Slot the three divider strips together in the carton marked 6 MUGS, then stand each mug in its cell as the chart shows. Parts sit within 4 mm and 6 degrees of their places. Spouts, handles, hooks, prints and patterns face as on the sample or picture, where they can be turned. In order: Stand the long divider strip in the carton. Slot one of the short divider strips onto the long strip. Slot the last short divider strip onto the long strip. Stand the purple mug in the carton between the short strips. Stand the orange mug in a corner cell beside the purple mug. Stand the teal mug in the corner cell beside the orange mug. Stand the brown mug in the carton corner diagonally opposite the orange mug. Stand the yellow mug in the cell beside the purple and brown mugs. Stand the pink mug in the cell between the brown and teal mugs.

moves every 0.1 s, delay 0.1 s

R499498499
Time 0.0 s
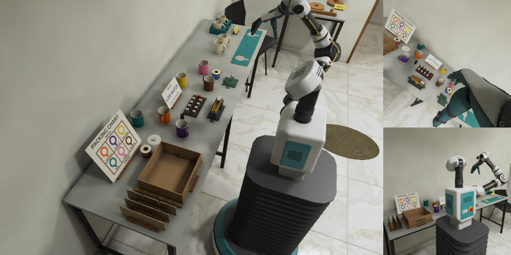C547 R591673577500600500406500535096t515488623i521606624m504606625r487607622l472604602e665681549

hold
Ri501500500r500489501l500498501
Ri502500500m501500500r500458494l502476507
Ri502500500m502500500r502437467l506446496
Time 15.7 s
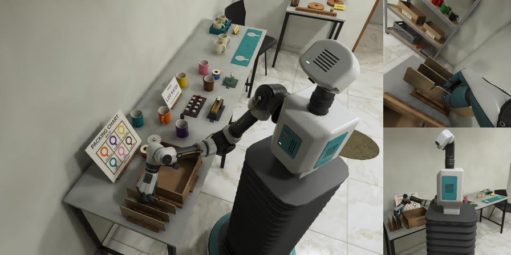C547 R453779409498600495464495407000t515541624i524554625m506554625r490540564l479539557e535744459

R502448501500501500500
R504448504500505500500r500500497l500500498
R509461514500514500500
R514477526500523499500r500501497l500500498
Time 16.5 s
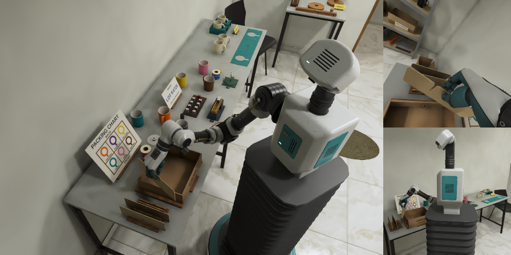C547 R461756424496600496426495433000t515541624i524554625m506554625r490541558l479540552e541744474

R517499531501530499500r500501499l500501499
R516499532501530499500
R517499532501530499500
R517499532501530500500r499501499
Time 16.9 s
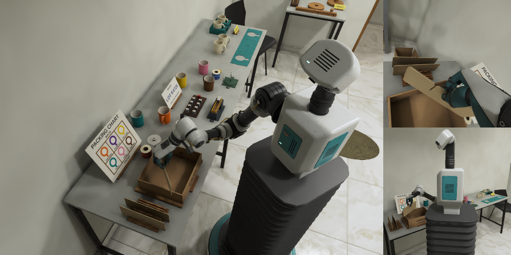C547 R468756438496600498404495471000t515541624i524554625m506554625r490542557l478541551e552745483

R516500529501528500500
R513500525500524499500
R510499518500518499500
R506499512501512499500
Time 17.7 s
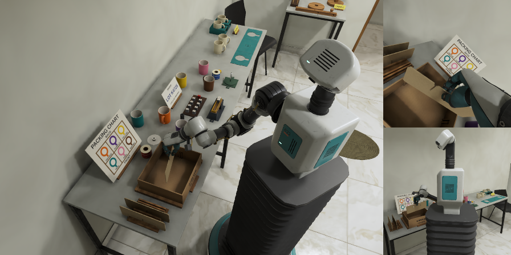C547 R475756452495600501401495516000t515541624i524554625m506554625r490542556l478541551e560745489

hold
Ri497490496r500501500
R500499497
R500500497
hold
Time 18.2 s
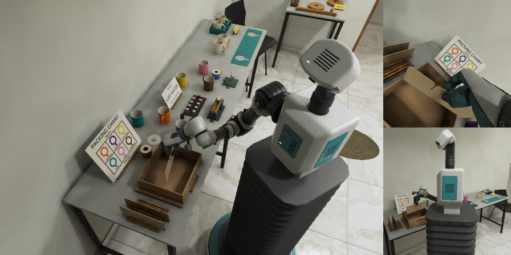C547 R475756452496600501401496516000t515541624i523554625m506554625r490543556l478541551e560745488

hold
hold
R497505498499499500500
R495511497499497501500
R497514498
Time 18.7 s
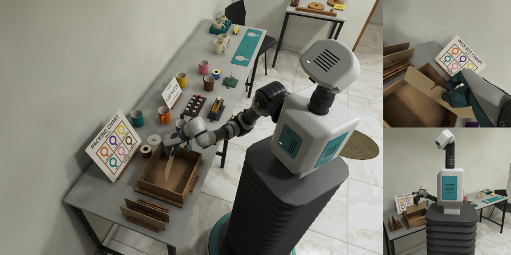C547 R474757452496600500401496515000t515541624i523554625m506554625r490543556l478541551e561745488

R499512498
R500511498
R501511498
R501511498
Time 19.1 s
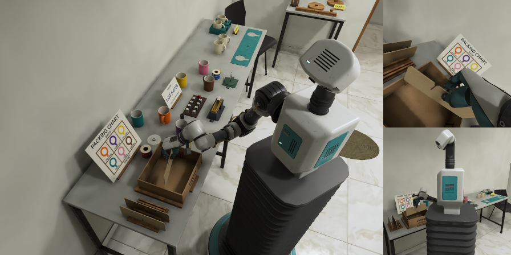C547 R473763451495600500401495513000t515541624i523554625m506554625r490543556l478541551e563746488

R500509499
R500505499
hold
hold
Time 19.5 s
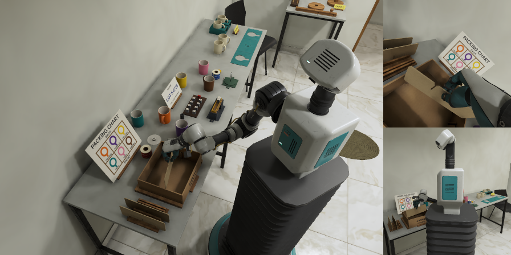C547 R474767451495600500401495513000t515541624i523554625m506554625r490543556l478541551e566747487

hold
R500500498500503501500
R499502498500507501500
R499503498500509500500
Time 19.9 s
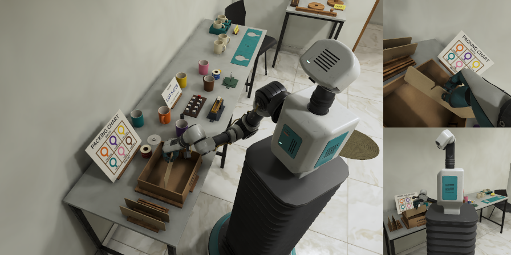C547 R473768451494600500402494516000t515541624i523554625m506554625r490543556l478541551e566747485

R500503498500510500500
R500503498501509500500
R500502499501507500500
R500502499500505500500
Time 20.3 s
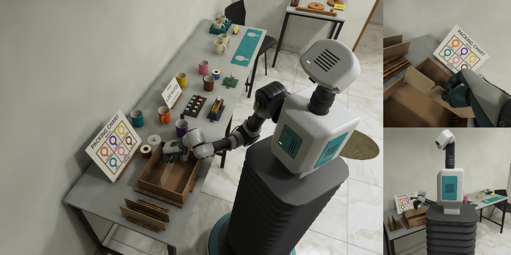C547 R473769451494600501404494529000t515541624i523554625m506554625r490543556l478541551e567750477

R500501499500503500500
hold
R500499499500501500500
hold
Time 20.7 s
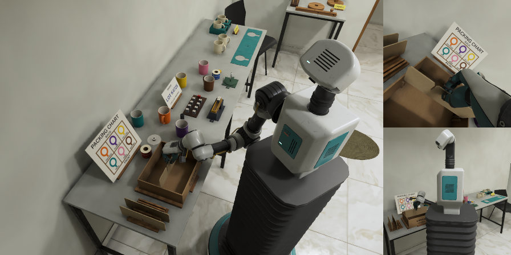C547 R473770451494600501406494533000t515541624i523554625m506554625r490543556l478541551e567751475

hold
hold
R501501499501500500500
R501504499
R500505499
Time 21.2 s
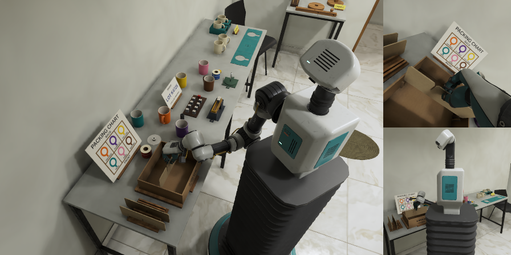C547 R473771451494600501406494533000t515541624i523554625m506554625r490543556l478541551e568751474

R500504499
R500504499
R501505499
R501505499
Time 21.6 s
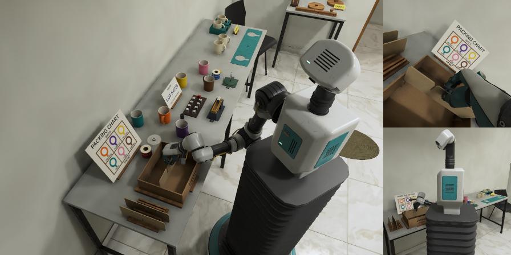C547 R473773451494600502406494533000t515541624i523554625m506554625r490543556l478541551e568751474

R501505499
R500504499
R500504499
R500504499
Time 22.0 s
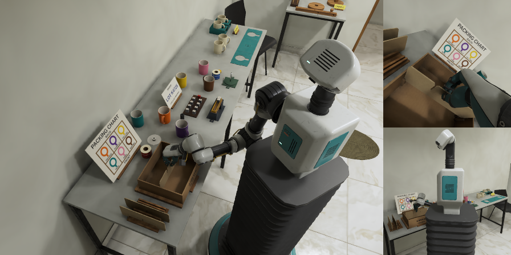C547 R473775451494600502406494533000t515541624i523554625m506554625r490543556l478541551e570752474

R500505499
R500505499
R501505499
R501504499
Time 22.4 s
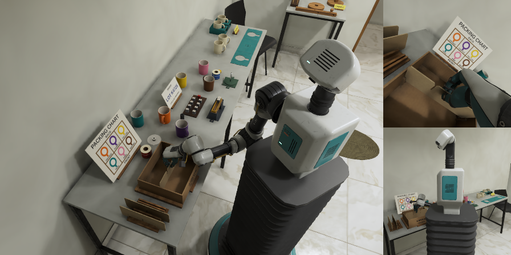C547 R473778451494600502406494533000t515541624i523554625m506554625r490543556l478541551e570752473

R500504499
R500504499t501519492m499491496
R500505499
R500505499
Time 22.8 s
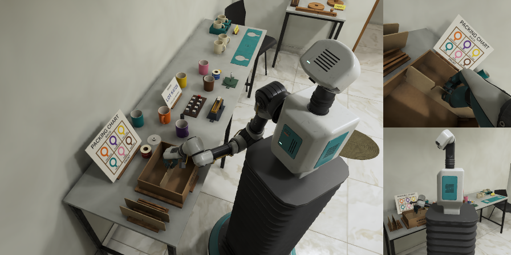C547 R473780451494600502406494533000t515541624i523554625m506554625r490543556l478541551e571752473

R500504499
R501504499
R501504499
R500505499
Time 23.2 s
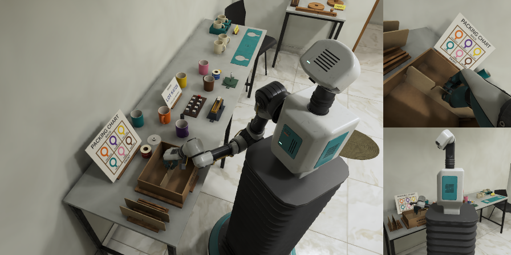C547 R473783451494600502406494533000t515541624i523554625m506554625r490543556l478541551e572752473

R500505499
R500504499
R501504499
hold
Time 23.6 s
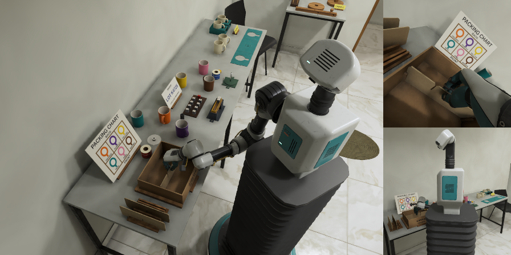C547 R473785451494600502406494533000t515541624i523554625m506554625r490543556l478541551e572752473

R501501499
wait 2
Rt501510497i500495498m500495498
R500502499t500501500i500500501m500499500
Rt500498500i500502500m500502500
Rt500496500i500504500m500504500
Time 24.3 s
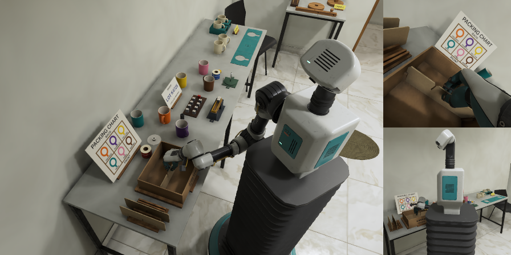C547 R473785451494600502406494533000t514540625i523555626m506555626r490543556l478541551e573752473

Rt500491500i500510500m500509500r500499502l500499501
R501497499t500491500i500508500m500508500r500500504l501497503
R501490499t500495500i500503500m500504500r500499504l501498505
R500481499
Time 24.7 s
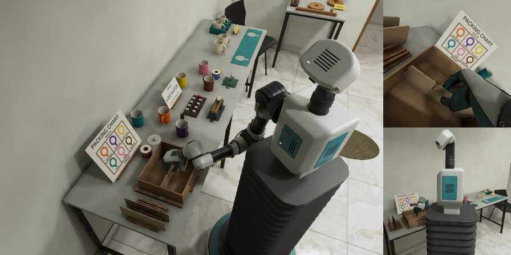C547 R473786451494600502406494533017t514532625i523564626m506563626r490543559l478539553e573752473

R499469498r500497504
R497460495500497500500m501499500r500498505l500500502
R491466483500488500500
R484478470500479499500l500500502
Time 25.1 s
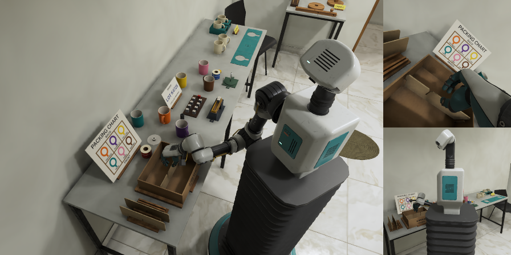C547 R472773450494600501405494530016t515531625i523563626m506562626r490540564l478539557e569752473

R479489461500473499500r500500501
R478496459500471500500r500500501l501500502
R478499458500470500500
R478499458500470500500
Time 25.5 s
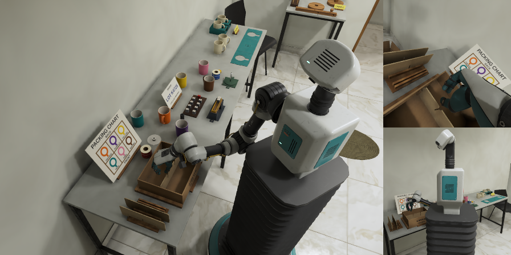C547 R464769434495600499400495492016t515531625i523562626m507562626r490540566l479539559e560752467

R478499459500470500500
R478499459499470500500
R478499459499470500500
R478499459499470500500
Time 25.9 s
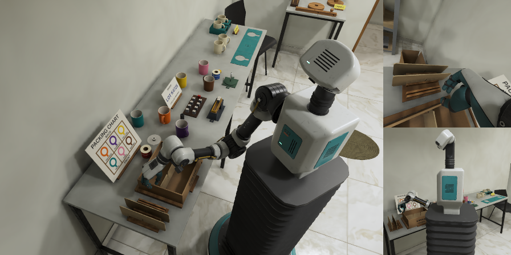C547 R454769417496600497413495451016t515531625i523562626m507562626r490540566l479539559e548750458

R478499459500470500500
R479499459500470500500
R481499462499473500500
R483499468499476501500
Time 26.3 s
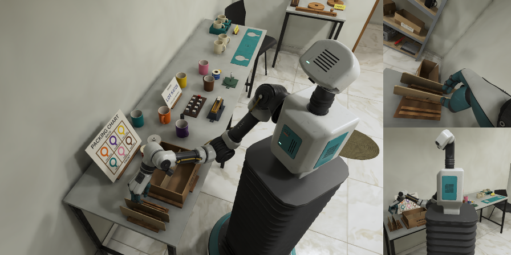C547 R445769400498600496442496418016t515531625i523562626m507562626r490540566l479539559e533742447

R488499477500483501500
R493498484500489500500
R498498492500494500500
hold
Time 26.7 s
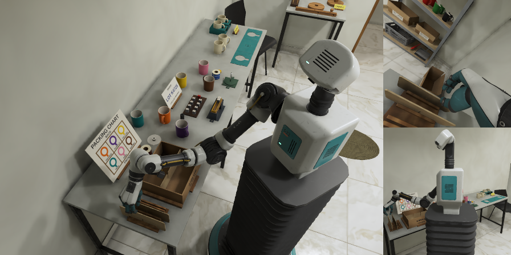C547 R439769391499600496462496408016t515531625i523562626m507562626r490540566l479539559e522734439

hold
hold
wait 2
R502498501
hold
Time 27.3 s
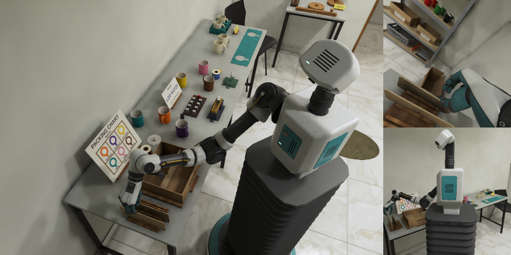C547 R439769391499600495463495407016t515531625i523562626m507562626r490540566l479539559e522733439

R502497501
hold
hold
hold
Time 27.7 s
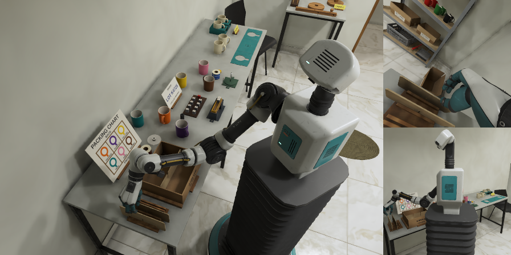C547 R440769392499600495463495407016t515531625i523562626m507562626r490540566l479539559e522733439

R501504499
R500511499
R500519499499500501500
R500523500
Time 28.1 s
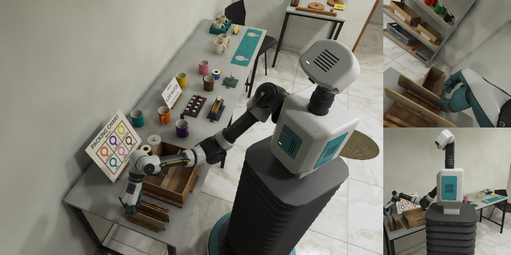C547 R439773391499600495463495407016t515531625i523562626m507562626r490540566l479539559e522733439

R501523500
R501519499
R501515499
R501511500
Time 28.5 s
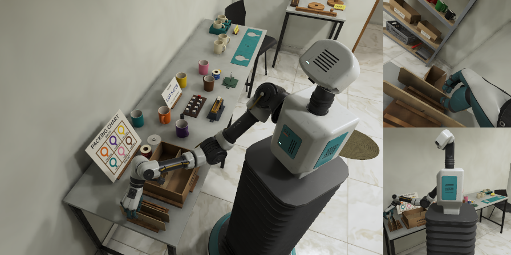C547 R439782391498600495463494407016t515531625i523562626m507562626r490540566l479539559e523734439

R501505500
hold
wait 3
R502499500t500506500i501494500m500494500
hold
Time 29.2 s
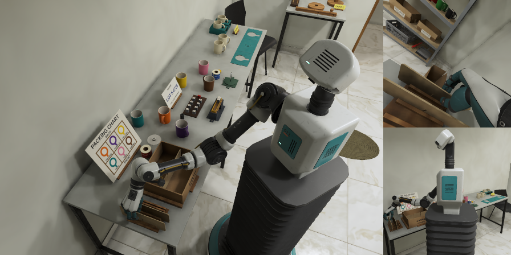C547 R439785391498600495463494407014t515532625i524561626m507561626r490540566l479539559e523734439

Rt500506500i500493500m500494500
Rt500506500i500493500m500494500
Rt500506500i500494500m500494500
Rt501504499i499496499m499497499
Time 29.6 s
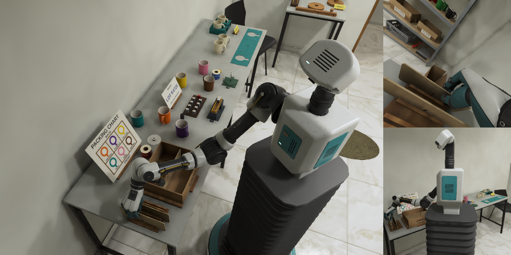C547 R439785391498600494463494407001t515538625i524554627m507554626r490540566l479539559e523734439

Rt502512495i498494497m499495497r500500498l500500498
R501498499t502520491i497492495m499492494r500500497
R501491499t503521491i498491496m499491495l501500497
R501481499i498490496r500500497
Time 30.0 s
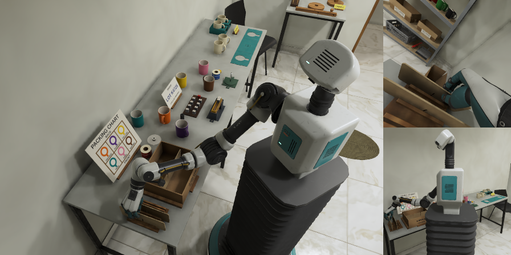C547 R439785391498600495463494407000t515540624i523553625m506553625r490540564l479539558e523734439

R501468500i498489496m499490495r500500497l501501497
R502457500r500500497
R502450501r500500497l500500498
R504449506500499500500t502520492r500501497l500500498
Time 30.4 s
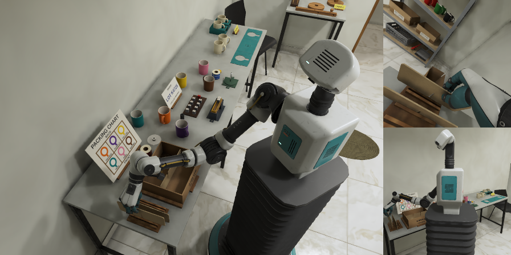C547 R439771391498600494463494407000t515540624i524553626m506553625r490540561l479540554e522734439

R511459520500497500500
R518474535500496499500
R523488545500495499500r500501498l500501499
R524495549500494500500
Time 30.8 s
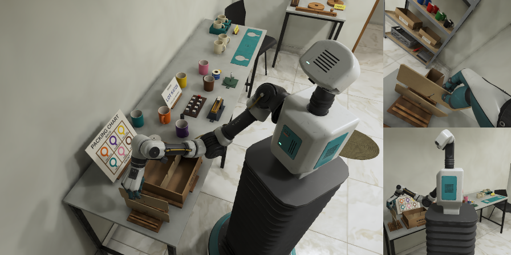C547 R444757402498600494466494406000t514540624i524553626m506553625r490541558l479540553e522735447

R524499550500494500500
R524500550500494499500r499501499l500501499
R525500549500494499500
R524499548500494499500
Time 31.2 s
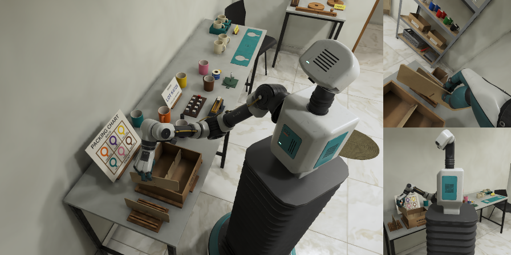C547 R453756423498600495475494403000t514540624i524552626m506553625r490542557l478541551e527736474

R523499544500495499500
R520498538500495500500
R515498528500496500500
R509498517
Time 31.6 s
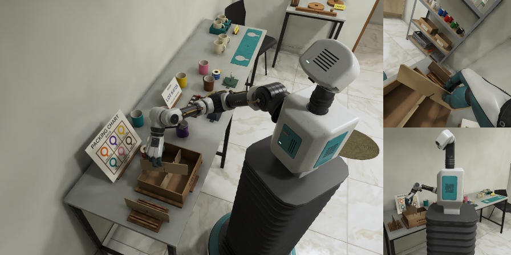C547 R463756441498600495483494402000t514540624i524552626m506553625r490542556l478542551e533718508

R504499507
hold
R501499499
hold
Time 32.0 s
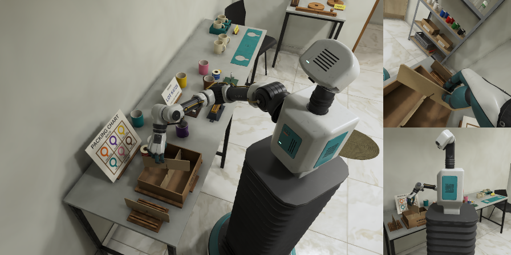C547 R464756443499600494483494402000t514540624i524552626m506553625r490542556l478542551e534714512

hold
R501505500499501500500
R501512501497503501500
R502515501
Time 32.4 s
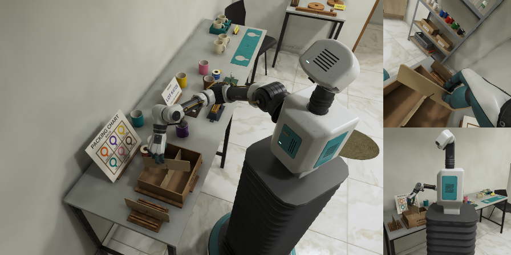C547 R464758444499600493482493402000t514540624i524552626m506553625r490542556l478542551e534714512

R501513500499502501500
R501511499
R501509498
R500507499
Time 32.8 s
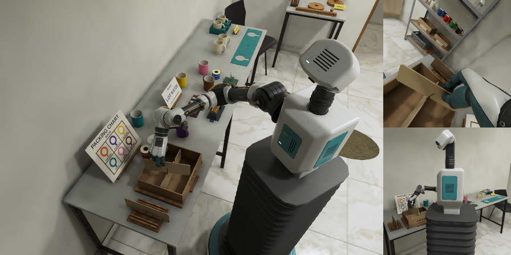C547 R464764444497600491479491403000t514540624i524552626m506553625r490542556l478542551e537717512

R500506499
hold
R501500499
hold
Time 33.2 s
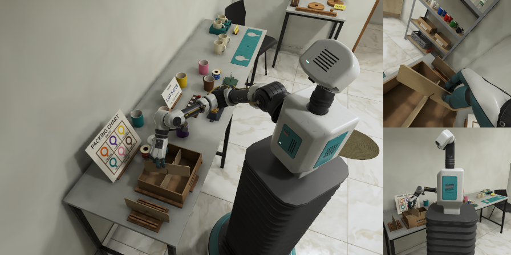C547 R464766444497600491479491403000t514540624i524552626m506553625r490542556l478542551e537719511

hold
R500499500500504500500
R500499500500507500500
R501498500500509500500
R502498500500510500500
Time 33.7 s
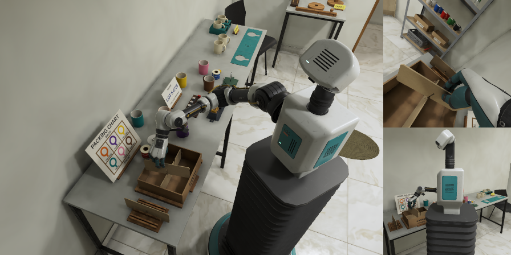C547 R464766444497600492471491405000t514540624i524552626m506553625r490542556l478542551e539718512

R501499500500509500500
R501499500500507500500
R501499500500505500500
R501498499500504500500
